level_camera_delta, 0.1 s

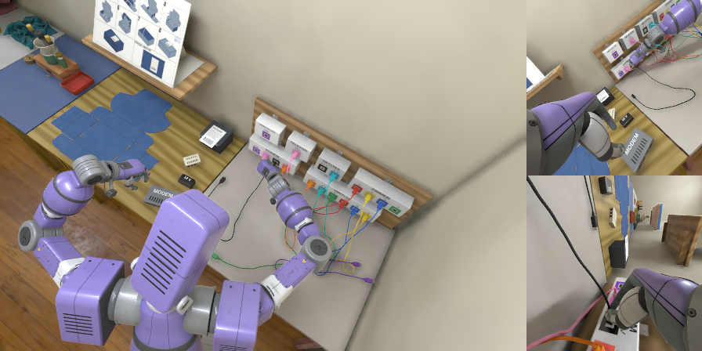R 155 1153 726, 41 62 67, -84 -1 54, 0, tips 19 40 123, 16 55 124, 6 44 71, -10 40 63. L -336 987 521, 1 100 0, -66 1 -75, 15, tips 15 -25 124, 15 -68 125, 6 -43 75, -10 -40 67. Base. Camera 1251, 9 86 50, 99 -10 0

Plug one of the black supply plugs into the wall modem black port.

R511503508500501499501t499518492i504481492m500500497r500500497 L501501502500500500501t500501500i501500500m500500500r500500500 B500500500
